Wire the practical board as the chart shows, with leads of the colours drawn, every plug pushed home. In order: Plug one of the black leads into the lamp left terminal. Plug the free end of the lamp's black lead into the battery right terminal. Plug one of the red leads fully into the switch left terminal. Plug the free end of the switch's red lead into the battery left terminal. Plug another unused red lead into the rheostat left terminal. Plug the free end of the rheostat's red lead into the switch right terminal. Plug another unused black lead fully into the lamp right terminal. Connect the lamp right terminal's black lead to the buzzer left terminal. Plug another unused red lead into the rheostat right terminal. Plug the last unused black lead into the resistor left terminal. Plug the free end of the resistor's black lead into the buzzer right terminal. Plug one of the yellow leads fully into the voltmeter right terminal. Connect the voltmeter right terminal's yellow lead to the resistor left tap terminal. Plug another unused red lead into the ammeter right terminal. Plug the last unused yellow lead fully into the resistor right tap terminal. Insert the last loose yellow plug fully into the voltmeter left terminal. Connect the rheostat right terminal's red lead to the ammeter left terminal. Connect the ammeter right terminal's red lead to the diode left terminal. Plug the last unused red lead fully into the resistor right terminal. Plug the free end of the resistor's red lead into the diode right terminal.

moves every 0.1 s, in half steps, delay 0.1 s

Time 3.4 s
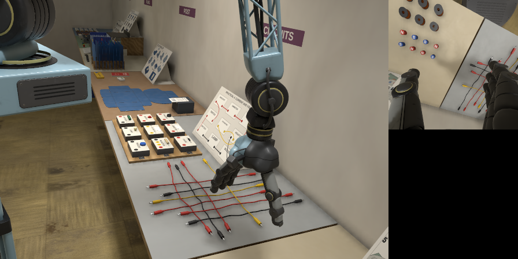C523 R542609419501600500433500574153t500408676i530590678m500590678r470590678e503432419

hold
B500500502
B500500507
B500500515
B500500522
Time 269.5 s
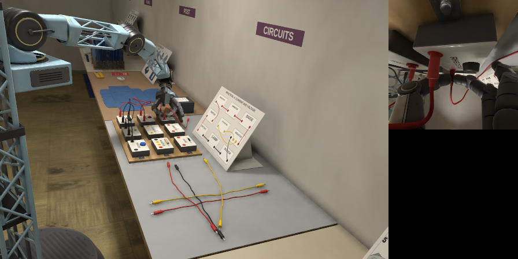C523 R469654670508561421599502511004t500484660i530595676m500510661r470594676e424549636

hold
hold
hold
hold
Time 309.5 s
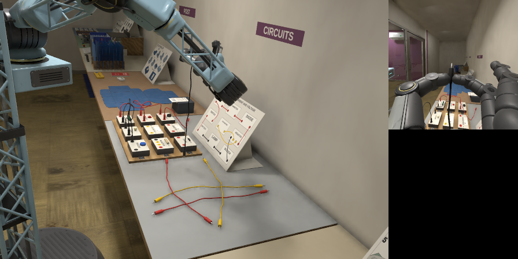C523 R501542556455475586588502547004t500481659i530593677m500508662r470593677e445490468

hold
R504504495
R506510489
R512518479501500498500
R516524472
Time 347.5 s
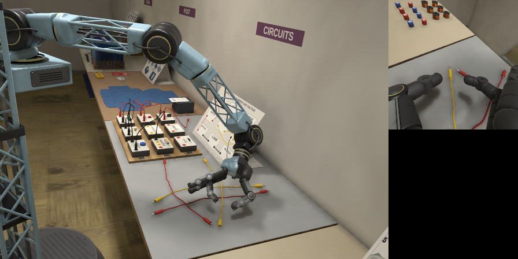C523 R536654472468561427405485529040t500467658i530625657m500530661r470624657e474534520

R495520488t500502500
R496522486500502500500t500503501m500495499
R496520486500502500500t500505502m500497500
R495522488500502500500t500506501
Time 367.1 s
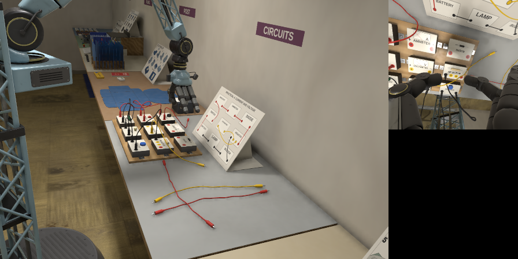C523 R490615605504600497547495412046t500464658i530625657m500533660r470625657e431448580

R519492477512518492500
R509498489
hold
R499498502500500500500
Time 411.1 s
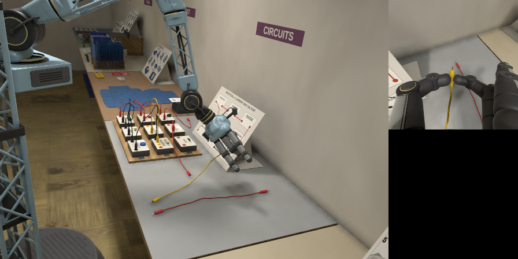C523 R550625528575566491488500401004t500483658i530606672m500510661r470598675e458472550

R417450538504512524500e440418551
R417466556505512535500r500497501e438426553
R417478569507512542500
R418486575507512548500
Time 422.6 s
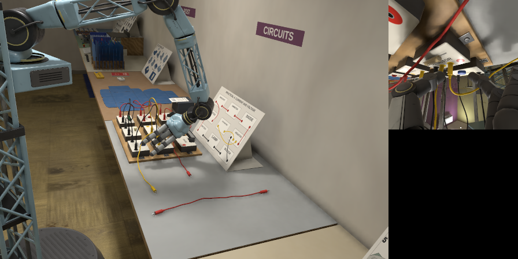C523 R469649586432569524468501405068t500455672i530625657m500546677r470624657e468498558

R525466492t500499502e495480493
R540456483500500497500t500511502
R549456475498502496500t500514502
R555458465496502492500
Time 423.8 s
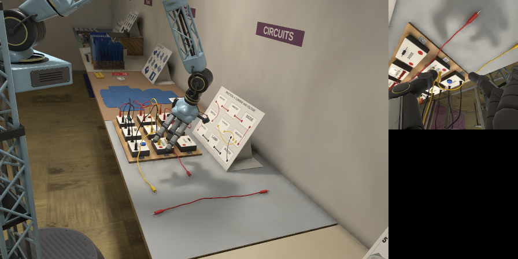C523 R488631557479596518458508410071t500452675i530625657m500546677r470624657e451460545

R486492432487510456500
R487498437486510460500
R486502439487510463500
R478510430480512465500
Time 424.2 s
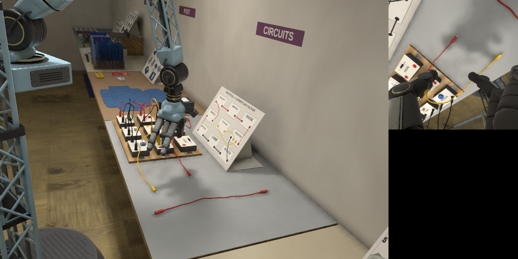C523 R487630543511599509454513412071t500452675i530625657m500546677r470624657e445452530

R469518418471514466500e505510478
R462532414463516469500e527530530
R458540416456518474500e547554565
R457544426455518476500e561576584
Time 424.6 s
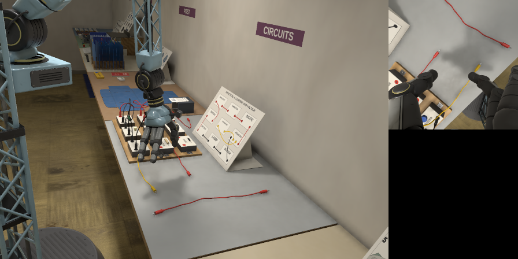C523 R481635525533594487448506415071t500452675i530625657m500546677r470624657e449457531

R459546443458516476500
R461546460459514477500
R465546479462510477500
R469548493467508478500
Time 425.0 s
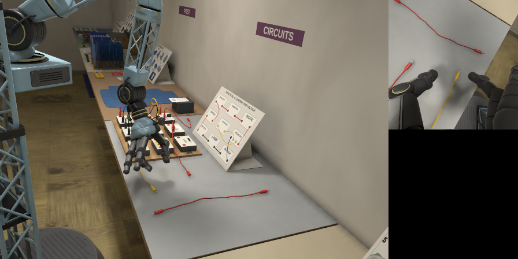C523 R473643513544580458439492421071t500452675i530625657m500546677r470624657e462478547

R472550500468508479500
R475554505470506480500
R478554511474504481500
R484544510485504487500
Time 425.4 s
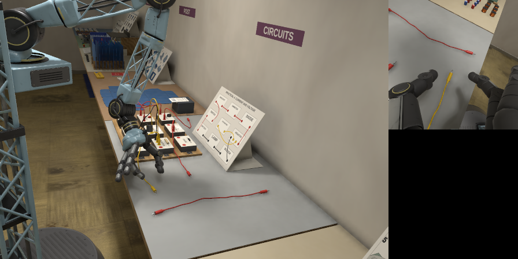C523 R468653513552562441434485426071t500452675i530625657m500546677r470624657e468504565

R491528505492502494500
R497514500
hold
hold
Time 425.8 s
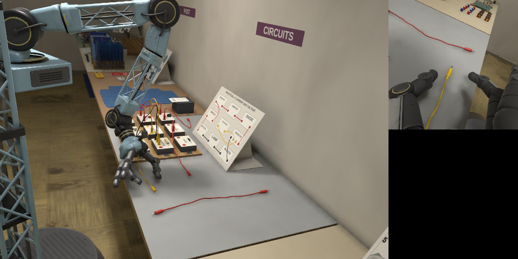C523 R466658514554556437432484428071t500452675i530625657m500546677r470624657e469511569

hold
R500502500t500502497m500497497
R503504500t500506492m500494492
R505506497t500509487m500491487
R507506495t500510486m500491487
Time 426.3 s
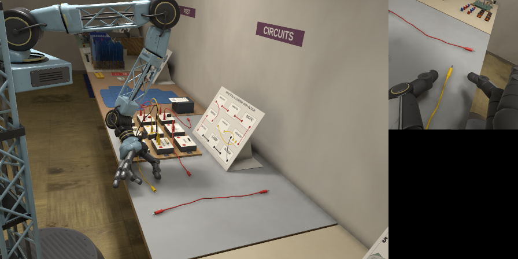C523 R467659514554557437433484428062t500456670i530625657m500541671r470624657e469512569

R507508495t500510490m500491492
R507508495500498500500m500490496
R508508494t500504498m500490499
R509508495t500503499m500494499
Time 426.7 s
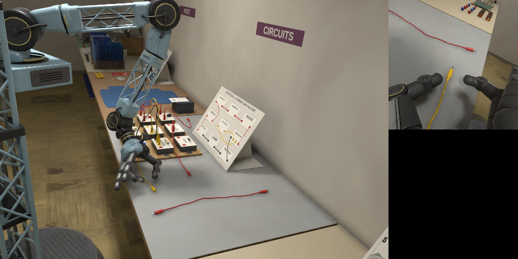C523 R468660512554556438433484427038t500467658i530625657m500529661r470624657e469513568

R508510496t500503501m500496500
R507510495t500505502m500498500
R507510495500498500500t500503501i500499501m500498499
R508508494t500507498i500496504m500490495r500497503
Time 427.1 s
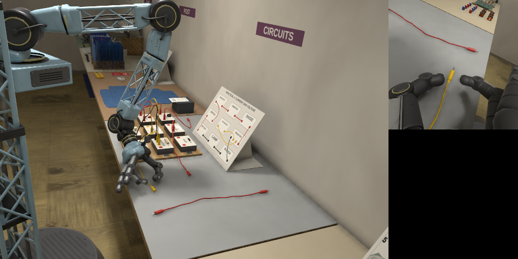C523 R470662511554556438433484427029t500471658i530625657m500523660r470624657e470515567

R508510494t500502500i500499500m500499500r500501500
R507512495t500502499m500497499r500500501
R504516495t500500501i500503497m500505503r500501499
R503518497
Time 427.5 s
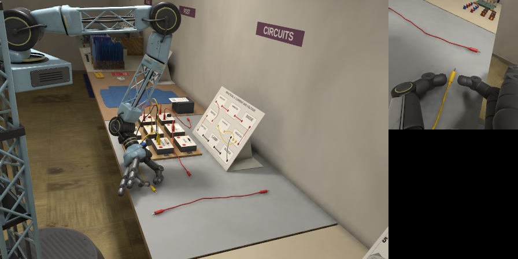C523 R472665510555556438434484427022t500475657i530620661m500519659r470625657e470518566

R501516498i500505496r500501499
R500512500i500505496m500501500
Ri500503497r500505496
hold
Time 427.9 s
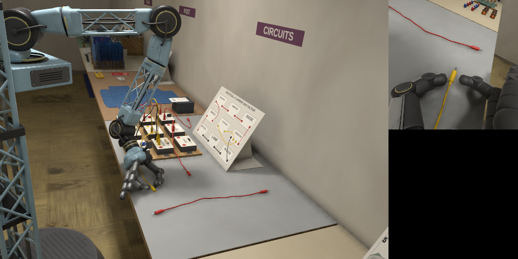C523 R472667510555556438434485427024t500475657i530624657m500523660r470622659e471520566

Rt500500501r500501498
R500506500497498503500i500503497
hold
Rt500499501r500501500
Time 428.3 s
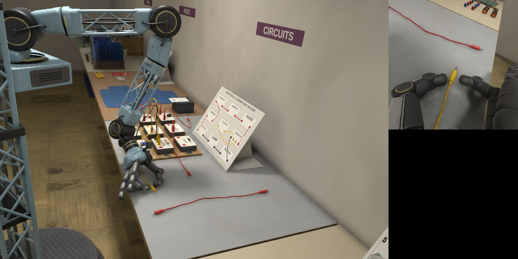C523 R472667510555557439434486426023t500476657i530622659m500523660r470624657e471519565

Rr500500501
R498510499r500500501
R498512499
Rt500498502
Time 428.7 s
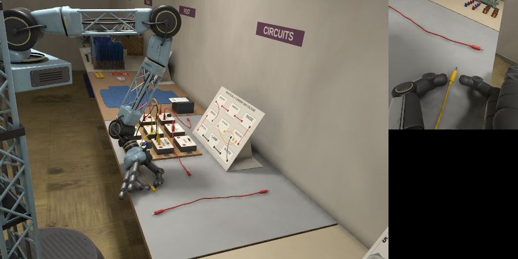C523 R472667510556557440434486426023t500476657i530622659m500523660r470625657e471519565

Rr500501499
hold
Rt500497502
Rt500500501i500503498m500498500
Rt500504501m500495500
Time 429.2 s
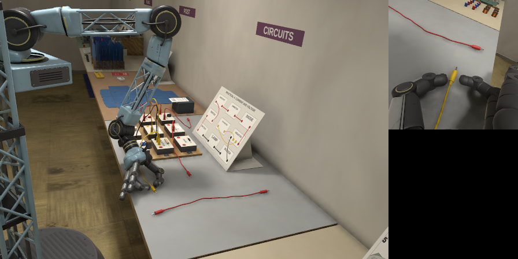C523 R472667510556557440434487426023t500476657i530622659m500522660r470623658e471519565

hold
Rt500504501m500495500
R497512497t500504500m500495500
Rt500504500m500495500
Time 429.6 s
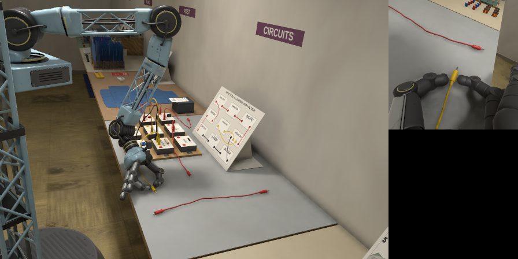C523 R472667510556557440434487426016t500478658i530624657m500517660r470623658e471519565

Rm500495500
Rt500504500m500495500
Rt500504500m500495500
Rt500505500m500495500
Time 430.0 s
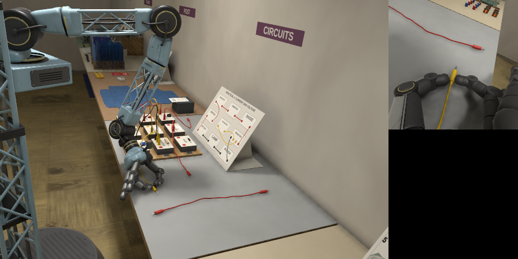C523 R473667511556557440434487426008t500480657i530625657m500511660r470623658e471519565

Rm500496500
Rt500503499i500499501m500495497r500501499
Rt500508496i500494505m500486491r500498502
Rt500514492i500493506m500478484r500494505
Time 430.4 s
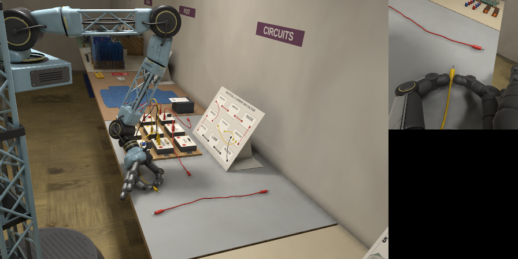C523 R472667511556557440434487426005t500481657i530624657m500509661r470623659e471519565

Rt500515492i500492506m500476482r500491507
Rt500517491i500492506m500474481r500491507
Ri500492506r500494504
Ri500492505r500497502
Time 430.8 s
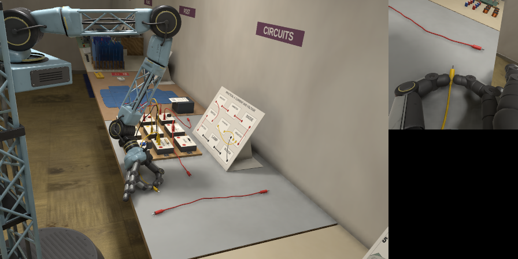C523 R472667510556557440434486426005t500482657i530614665m500509661r470610669e471519565

Ri500492505
Ri500492505
R495510496i500492505
R495502496i500492505
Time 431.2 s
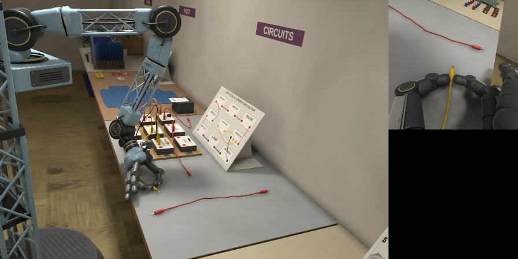C523 R472667510555557439434486426005t500482657i530605671m500509661r470607671e471519565

R497492497497498503500i500492504
R503468500505496504500
R509446505513494503500t500515492m500475482r500501499
R516432508522492505500t500512493i500497501m500479485e479392491
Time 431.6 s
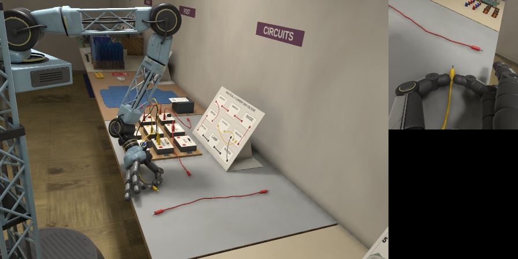C523 R473663510555560442435487425004t500482658i530596676m500510662r470606672e470511562

R524430512526488509500t500510494i500497501m500481487e467378509
R532432521528488513500t500512493i500498501m500479485e457370511
R536438525527488517500t500514492m500477483e452372502
R542444527527488520500t500515491i500501500m500475481r500506496e449378486
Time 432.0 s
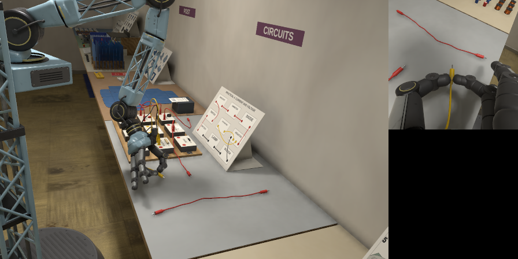C523 R478649514555573459442498419004t500482658i530594677m500509662r470602674e462485564

R549448535528486526500t500516490m500474480e447380464
R558450540526484532500e449386440
R562450541523482535500e451400421
R564452548520482535500e457418410
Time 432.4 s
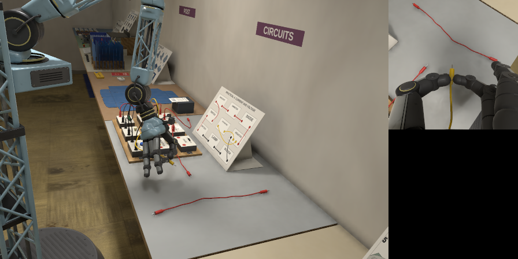C523 R488639522543588479451503413004t500483658i530595677m500509661r470603673e451462554

R564454558520480535500e467442411
R564458571522476536500e480464424
R562462582521474538500e494486438
R557466594516472537500
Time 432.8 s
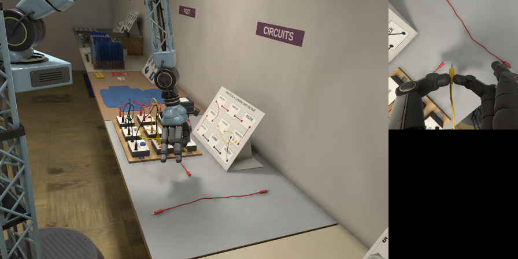C523 R500629535521598496464504407004t500483658i530595677m500509661r470603673e446454542

R552472600515470536500
R543478608513468534500
R536482610510468532500
R522486614508468528500
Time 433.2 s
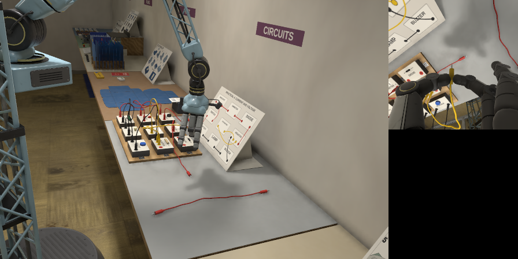C523 R510623555496600506484505401004t500482658i530595677m500509661r470603673e451459542

R505490616505468522500e525540536
R488492612503466518500
R475494612503466515500t500514491i500499500m500476482
R468498614500468513500t500511494i500497501m500481487r500503498
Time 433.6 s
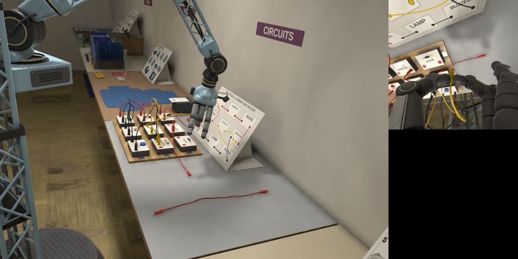C523 R510621579479598505507507400004t500482658i530595677m500509661r470603673e454466552

R464498613500468513500t500508495i500497501m500486490
R458500611499470514500t500507496i500499500m500487491r500504498e502528564
R455500605497474513500i500501500e500530562
R449502603496478515500i500502499e499532564
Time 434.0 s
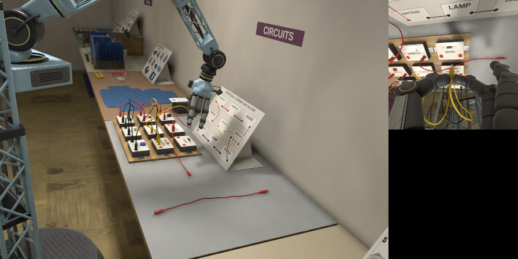C523 R502621602469595498528507404004t500482658i530592677m500509661r470604673e455472566

R442502602494482516500t500508495r500503498
R440504598493484518500r500501499
R437508596493486518500t500509495m500486491
R434512586494490516500t500508495m500487491r500498501
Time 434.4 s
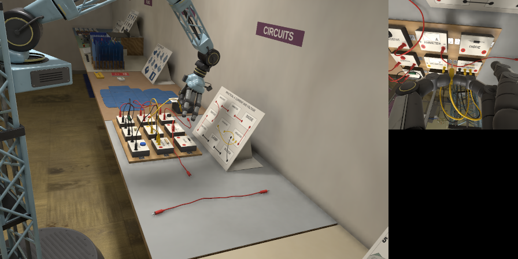C523 R490621623459591489540507409004t500482658i530594676m500509661r470607671e453479581

R430518572494496516500r500496502e498540550
R427524554494502516500t500510494m500484489e502538535
R426530540494508516500t500509495m500486491r500496502e502534525
R422538526496514515500t500510494m500483489r500496502e503528518
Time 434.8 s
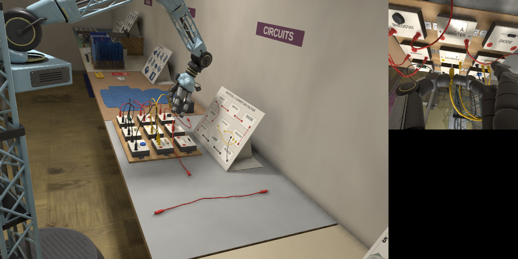C523 R475625638449585484541508409004t500482658i530594676m500509661r470603673e453487590

R422544516495516512500t500512493m500481487r500496502e504522511
R425552503498516509500t500514492m500479485r500496502e509522505
R431560492499514507500t500515491m500476483e511524499
R445560485499512504500t500517489m500474481r500498501e511524496
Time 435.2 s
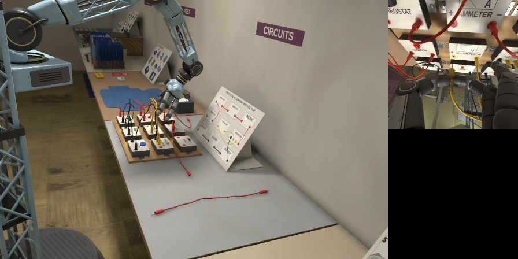C523 R458635641441580488530508405004t500482658i530594676m500509661r470599675e454491592

R457556486499510502500t500518489m500473480r500498501
R475542490500506500500
R488528493m500472480
R497516497501502498500t500516490m500474482r500498500
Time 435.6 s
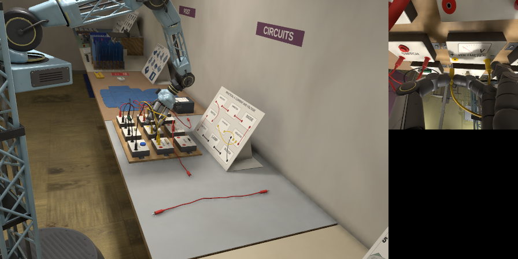C523 R450646638439579491525508403004t500483659i530594676m500509662r470597676e456496592

Rt500513493i500499501m500478486
Rt500514492r500498501
Ri500499500m500478485
hold
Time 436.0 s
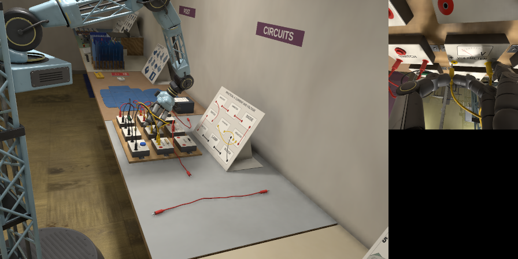C523 R450647638440579492524508403003t500483659i530595676m500509662r470595676e456496592

hold
hold
hold
hold
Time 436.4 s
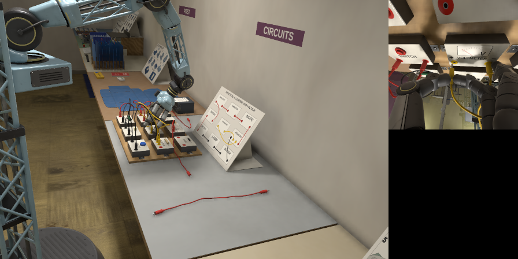C523 R450647638440579492524508403003t500483659i530595676m500509662r470595677e456496592

hold
hold
hold
hold
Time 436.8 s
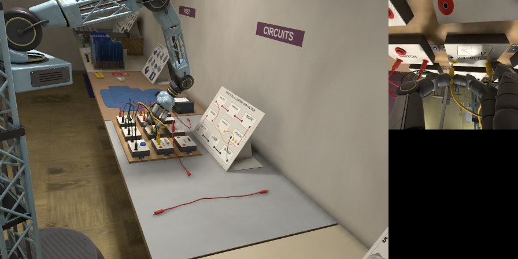C523 R450647638440579492524508403003t500483659i530595676m500509662r470595677e456496592

hold
hold
hold
hold
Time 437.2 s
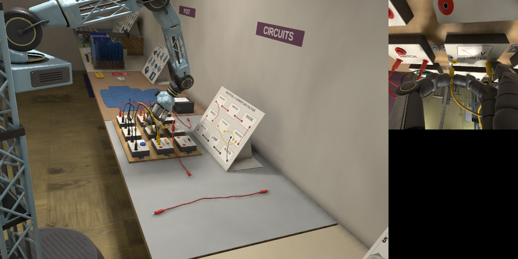C523 R450647638440579492524508403003t500483659i530595676m500509662r470595677e456496592

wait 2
Ri500513493r500514492
Ri500515492r500515492
Ri500515491r500515491
Ri500515490r500515490
Ri500514490r500514489
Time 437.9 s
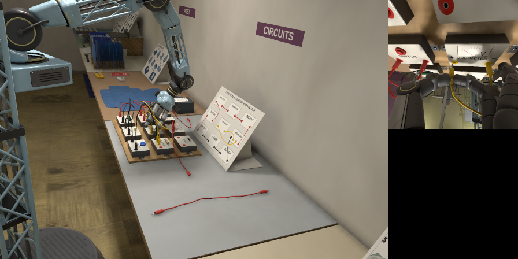C523 R450647638440579492524508403003t500483659i530610668m500509662r470610668e456496592

Ri500512491r500514489
Ri500509493r500509492
Ri500506495
hold
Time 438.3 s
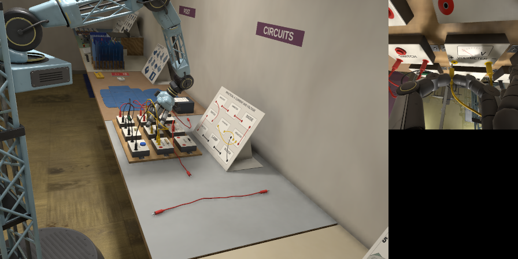C523 R450647638440579492524508403003t500483659i530624657m500509662r470625657e456496592

hold
R500500500499500502500
R503500500492500506500
R503502500488500511500
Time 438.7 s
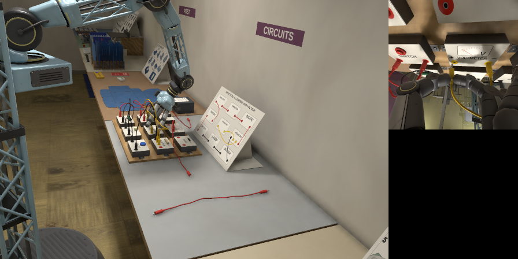C523 R450647638439579491524507403003t500483659i530626655m500509662r470622660e456498593

R504504501484498513500
R503504500484498513500
R502506501490500510500
hold
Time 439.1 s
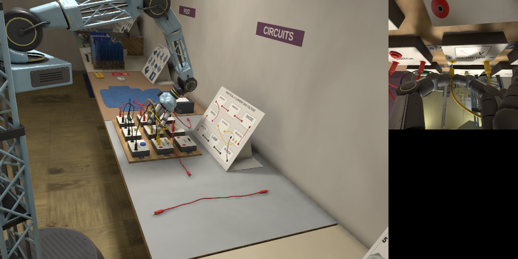C523 R451648638433572483524499403003t500483659i530626655m500509662r470622660e456506597

R501504498
hold
hold
hold
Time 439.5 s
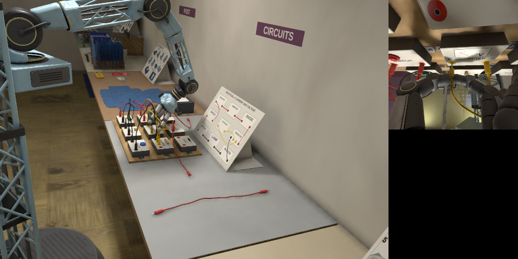C523 R451649638432571482524499403003t500483659i530626655m500509662r470622660e456506597

R498500499
R497504497
R498508499
R498510499
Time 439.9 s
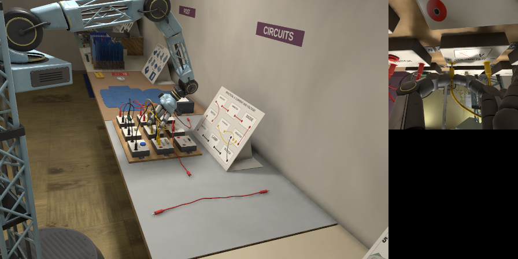C523 R451649638432571482524499403003t500483659i530626655m500509662r470622660e456507597

R500510500
R500510500
hold
hold
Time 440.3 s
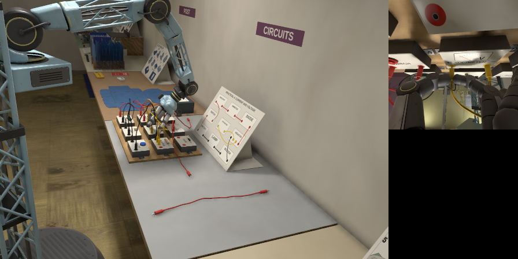C523 R451651638432571482524499403004t500483659i530626655m500509662r470622660e456508598

hold
R500504500
R500506500
R498510499
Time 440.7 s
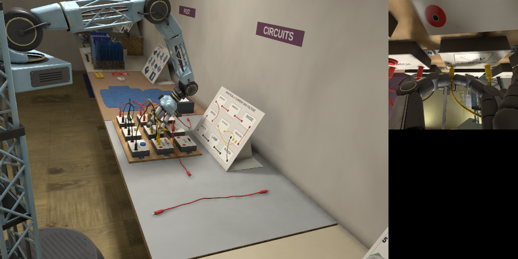C523 R451651638432571482524499403004t500483659i530626655m500509662r470622660e456509598

R497514500
R497518500
R497518500
R498516499
